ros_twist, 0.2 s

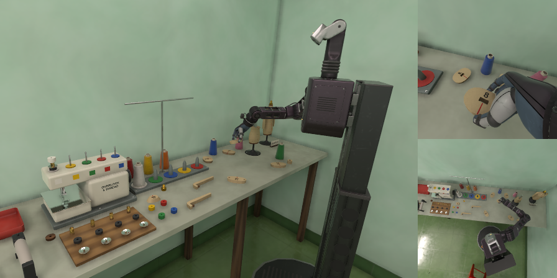R 480 -279 152, 8 44 -90, 73 -64 -24, 32, tips 12 8 104, 13 69 105, 5 38 53, -9 36 47, -18 35 42. Base. Camera 107 1169 625, 34 -89 -30, -93 -37 5

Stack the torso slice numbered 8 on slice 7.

twist: {linear: {x: -0.003, y: -0.145, z: 0.146}, angular: {x: -0.02, y: -0.08, z: 0.32}}
gripper: {position: 0.016}
thumb: {thumb_x: 0.000, thumb_y: 0.000, thumb_z: 0.000}
index: {index_x: 0.000, index_y: 0.000, index_z: 0.000}
middle: {middle_x: 0.000, middle_y: 0.000, middle_z: 0.000}
ring: {ring_x: 0.000, ring_y: 0.000, ring_z: 0.000}
little: {little_x: 0.000, little_y: 0.000, little_z: 0.000}
cmd_vel: {linear: {x: 0.000, y: 0.000}, angular: {z: 0.00}}
